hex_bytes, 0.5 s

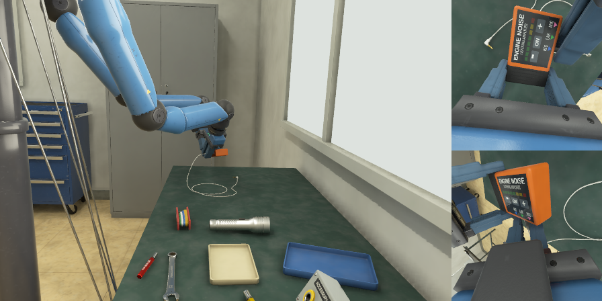R -66 279 1295, -28 82 50, 42 58 -70, 15. L -50 289 1358, 23 88 -42, -85 -2 -53, 59. Base. Camera 400, 1 20 98, 100 -3 0

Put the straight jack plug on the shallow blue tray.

7AC7FD803800800800FEF800800800800800800798800800800
